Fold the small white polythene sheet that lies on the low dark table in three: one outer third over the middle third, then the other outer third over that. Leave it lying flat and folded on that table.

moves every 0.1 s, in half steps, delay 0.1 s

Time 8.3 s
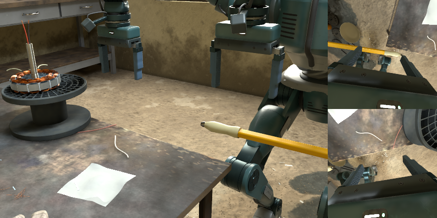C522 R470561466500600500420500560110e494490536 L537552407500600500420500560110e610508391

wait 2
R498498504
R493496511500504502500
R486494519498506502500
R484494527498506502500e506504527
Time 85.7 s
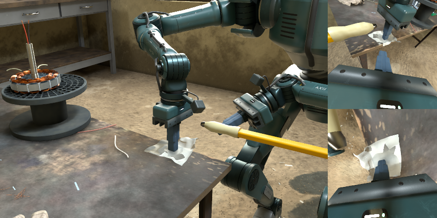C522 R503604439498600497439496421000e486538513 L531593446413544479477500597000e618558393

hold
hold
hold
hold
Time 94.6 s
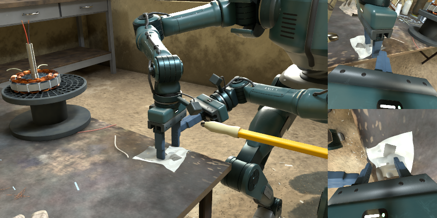C522 R500604437501600500447500415063e487538510 L505594452415533458456501590000e599565416

R486476495502502500474e499482494
R478486498502504498500
R472496504504504498478
R465502505502506498500
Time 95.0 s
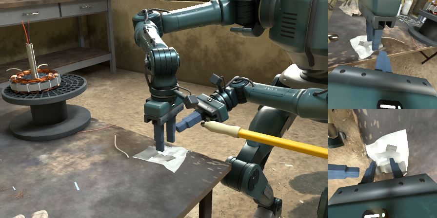C522 R498599436502600502446502416037e486535509 L505594452415533458456501590000e599565416

R467508505502506498486
R476514504
R484520499
R492522497
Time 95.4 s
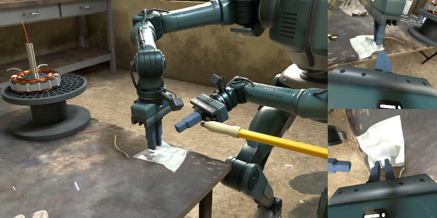C522 R491601437503600503444504418014e486536510 L505594452415533458456501590000e599565417

R498520500
R500512500
R500506502500502500508
R502506504
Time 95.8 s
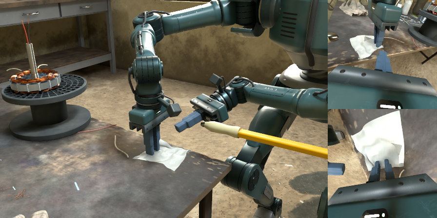C522 R490604437503600503443504418014e487537509 L505593452415533458456501590000e599565417

R503506506500500500512
R505506508502500500500
R505506508504500498507
R507506511502500500500
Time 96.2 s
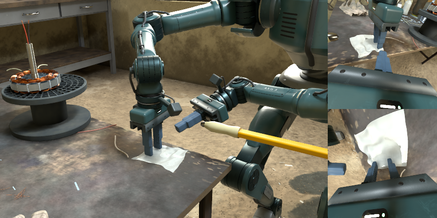C522 R491604438502600503443503418029e486537510 L505594452415533458456501590000e599565417

R505506508498500502508
R507506511
R505506508500500500509
R507506511500500500500
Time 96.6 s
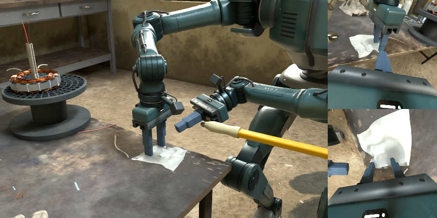C522 R492604439501600502443502418044e486537512 L505594452415533458456501590000e599565417

R507506511
hold
hold
hold
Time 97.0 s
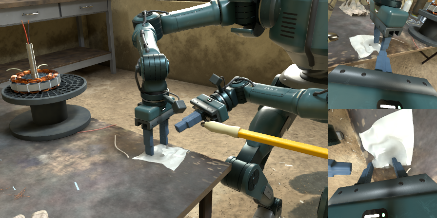C522 R493604441501600501443501418053e486537514 L505594452415533458456501590000e599565417

R502504504504500496500 L521498510502502496500
R502504504508500495500 L545494518505508492500
R503502508508500495500 L565492511505514488500
R505504514508502495500 L577494496505520488500e544488433
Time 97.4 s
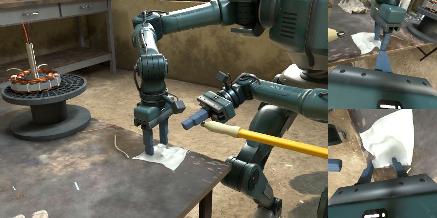C522 R493603441503600503443504418053e486537513 L512593454415537462460501592000e601566414

R506504523 L580496475505522488500e559478417
R508504529504504498500 L576500460503522490500e571474418
R508506529504504498500 L555504460502516494500e563478437
R506506523504504498504 L533508469500508498500e543488461
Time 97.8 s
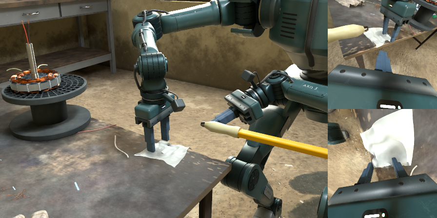C522 R494603445504600506441507419053e486537515 L528592449413544477475501597000e613562398

R505506514 L513506483e521496484
R505504510502500498513 L504502494e506498495
R507494509498500500500
R511482507496500504524 L500502500
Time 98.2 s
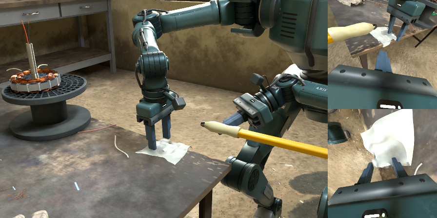C522 R495603448505600506441508420053e486536518 L531593445413544479477501597000e619560393

R524480498491500507500
R537488491489500507522
R542500483492500505500e499496492
R538506479494500505500
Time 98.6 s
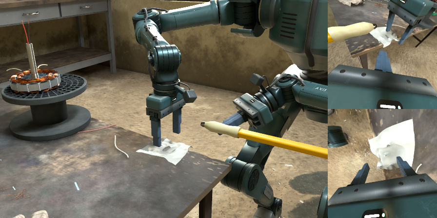C522 R501600447500600499440500420082e485536520 L531593446413544479477501597000e619560393

R528512482494500505500
R517518491
R508522497
R502520498
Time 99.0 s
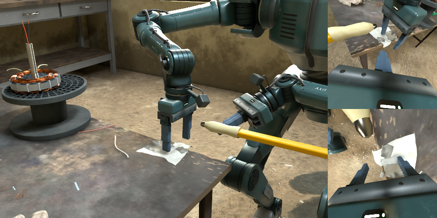C522 R506603444497600496440495420082e486536517 L531593446413544479477501597000e619561393

R500512500
R500506502500500500500
hold
R500506502
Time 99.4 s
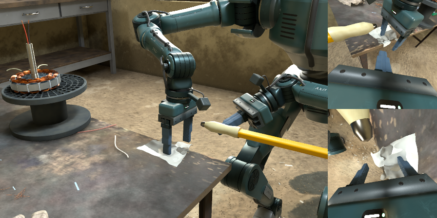C522 R506604444497600495440494420082e486537517 L531593446413544479477501597000e619561393

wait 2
R498504502508498495500
R496502500513496491500
R492500495513494491500
R489502493508488495500
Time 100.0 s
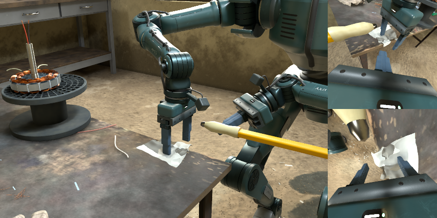C522 R506604444499600499441499419082e486537516 L531593446413544479477501597000e619561393

R485504491506484497500
R483504491504482498500 L496500502
R485506491502484498500 L484496505500496506500
R489506493502488498500 L471494510497490512500
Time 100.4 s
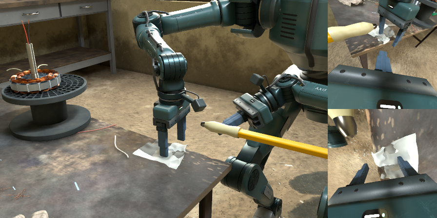C522 R502603441501600502451503413082e486537512 L531593446413544478476501597000e618561394

R492506497 L459498509495484518500
R496504500502498500490 L451504506494482520500e464524549
R496492498 L448506500492482521500e464520549
R494478498502500500482 L444506493490482521500e466518547
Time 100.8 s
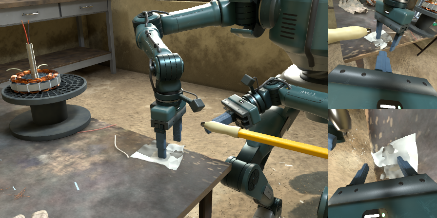C522 R501603440501600502455503411077e486537512 L523593447411533468466500594000e612566402

R483470511500500500500 L447508486493486515500e473514540
R475474530498500500483 L452508480495490512500e480504528
R474488544496500502500 L458508478
R480500550496500502484 L463508483
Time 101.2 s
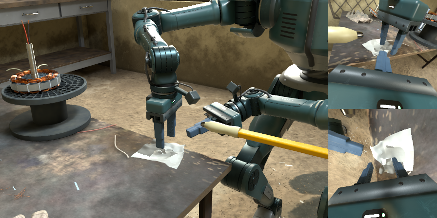C522 R498599443501600502455502411050e485534515 L511594444412520457456501590000e606568410

R487506541496500502500 L475506488
R494508526496500502493 L487504493
R497508510 L494504496
R496506502
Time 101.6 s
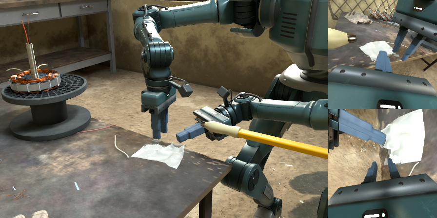C522 R495599451500600498455498411030e485534526 L505596442412519457456501590000e604568412

R496504500 L500502500
hold
hold
hold
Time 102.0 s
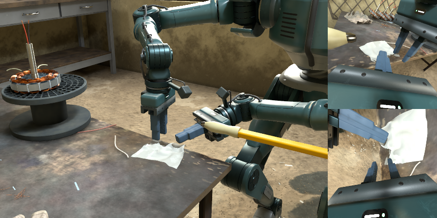C522 R494600452500600498455498411030e485534526 L505596441412519457456501590000e604568412

R502508500 L500508504
R502514500 L499514508
R502518500 L499518508
R500516500 L500518504
R500514502 L500518502
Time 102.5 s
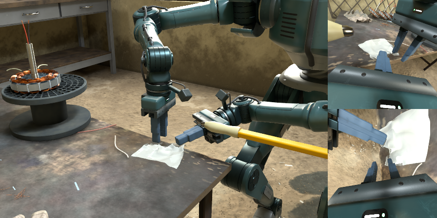C522 R494602452500600498455498411030e485535526 L505598443412519457456501590000e604569414

R500510500 L500514502
hold
R500508500
R498508502
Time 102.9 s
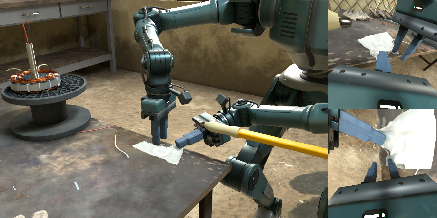C522 R494604452499600498455498411030e486535526 L505601443412519457456500590000e605570415

R494508505
R489508507
R487508509
R487508509
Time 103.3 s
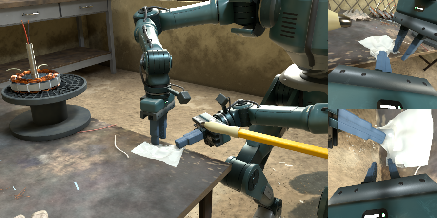C522 R493604452499600498455498411030e486535527 L505601443412519457456500590000e605570415

R489508509502500500500
R491508507
hold
hold
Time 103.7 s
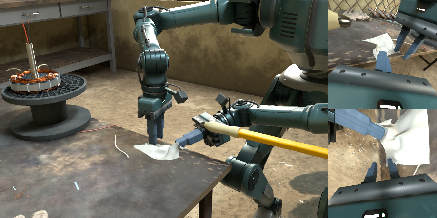C522 R492604453499600497455497411030e486535528 L505601443412519457456500590000e605570415

hold
hold
R502508500
R508506499
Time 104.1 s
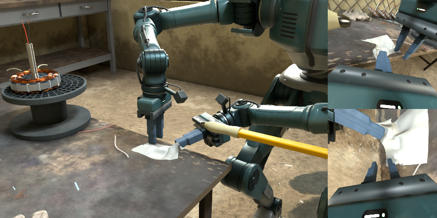C522 R492604453499600497455497411030e486535528 L505601443412519457456500590000e605570415

R512506495 L502498498e496494496
R514504495502500500507 L504490498e495490494
R512494499 L512478501
R510480505502500498519 L525472508
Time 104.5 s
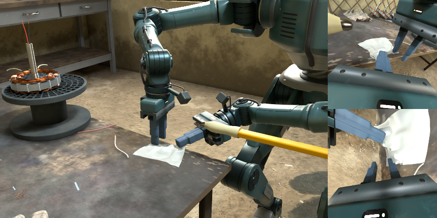C522 R494604452499600498455498411036e486535526 L506599443412519457456501590000e604569414

R508464499 L545472516502502494500
R509460491502500498518 L559476519505508488500
R514470473 L569482516507514483500e532484451
R517482459502500500516 L571488510510520477500e537474443
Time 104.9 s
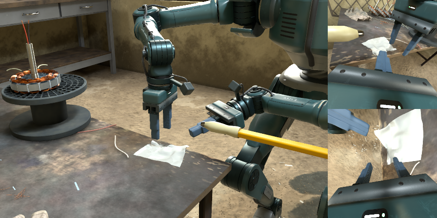C522 R496597451500600499455499411064e485534526 L516594446412526461460501592000e608569409

R520494457 L564492501508520477500e539472443
R517502463500500500509 L553496492508518481500e538472449
R512506475e502500470 L537502491505514484500
R509506485502500500500e502498478 L525506492503510490500
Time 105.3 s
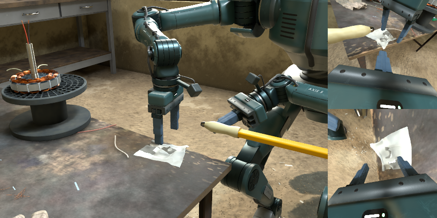C522 R500596443500600500455500411082e485534517 L529592446412541475473500596000e616563397

R505504492e501500488 L512506497500506496500
R502504498e500502496
Re500500500
hold
R502502502 L498502500
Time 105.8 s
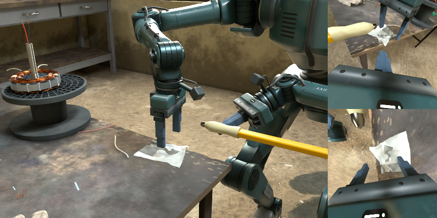C522 R501597441500600501455501411082e486534514 L532593446413544479477501597000e619561393

R505510506500496498500 L496506500500498504500
R509520511500494498500 L492508501497498508500
R509526509502496498500 L490510501497498512500
R507526507 L490514501497498512500
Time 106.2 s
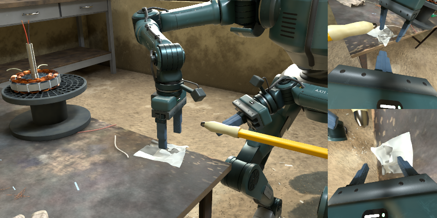C522 R502599442501600501457501410082e486535515 L530594446412541478476501597000e619562394

R504524502502498500500 L490516503497498512500
R500518500502498500500 L488516503497498514500
R500512500 L488516503497498514500
L488518505497500514500
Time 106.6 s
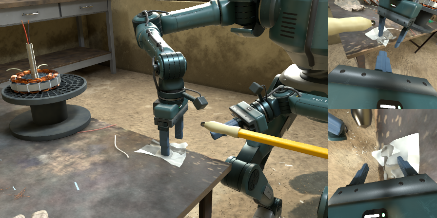C522 R503603443501600503458503409082e486537514 L528597446409532475474501597000e620566397

R505506506502506498500 L488518503497500514500
R511506511502512498500 L490516503497500514500
R519506516502518498500 L490514503497500512500
R523506518502522498500 L492512501497500510500
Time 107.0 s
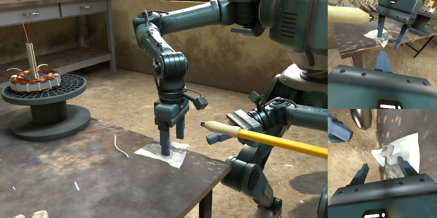C522 R504603444501600502455502411082e486537515 L525600447406522474474500596000e620571401

R523506518502520498500 L494510500497500508500
R519506516504516498500 L496508502497500508500
R513506511504512498500
R507506509
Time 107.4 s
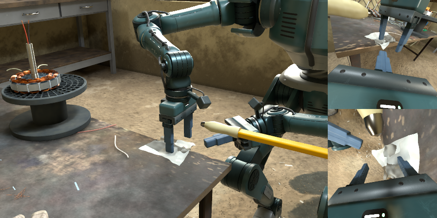C522 R508603447502600502443502418082e486538517 L524603447405515474474500596000e620573403

hold
hold
hold
R500506500 L502494498500500494500
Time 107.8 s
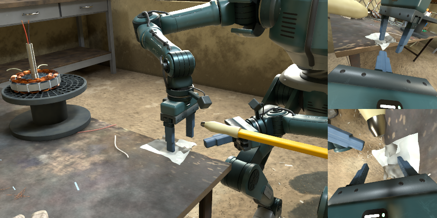C522 R508603447502600502441502420082e486538517 L524603447405514474474500596000e620573404

R496506496 L506488499503500490500e497484486
R491506489 L508484497503502488500
R487506485 L508486497503502488500
R489506485 L508486499503500488500
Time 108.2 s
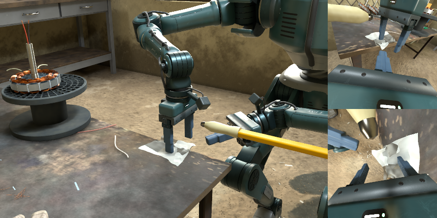C522 R507603445502600502441503420082e486538516 L525600447406521475475501597000e619571401

R491506489502502500494 L510486499503500488500
R493506493 L510484497503502486500
R494504496502500498482 L512484497505502486500
R493488493506500497500 L512484497505502486500
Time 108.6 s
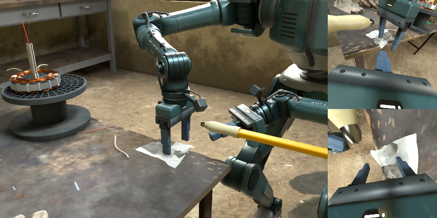C522 R505603443502600502440502420071e486538514 L528597446408531476476501597000e620567398

R491474491508500495481e500484480 L512486497503502484500
R483468491 L512486495503500484500
R478476494502500498480 L512486497503500486500
R476488496 L508492499503500490500
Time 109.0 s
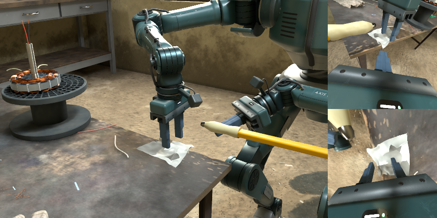C522 R502598441504600506440507420039e486535511 L531593446412543479477501597000e620562394

R474498496500500500481
R478506494498500502500
R483514493496500502487 L500500500
R489522493
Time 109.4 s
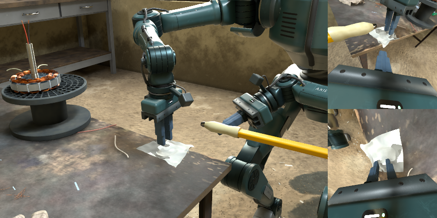C522 R498599440504600505440506420016e486535511 L531593446413545479476500597000e620562394

R493524493498500502500
R499522494
R500520498
hold
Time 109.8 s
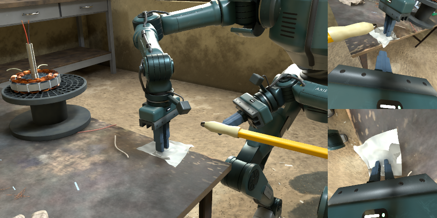C522 R496604439503600503440504420012e486537511 L531593446413544479476500597000e620562394

R500506502500500502506
R502506496
R503506492500500500507
R503506486
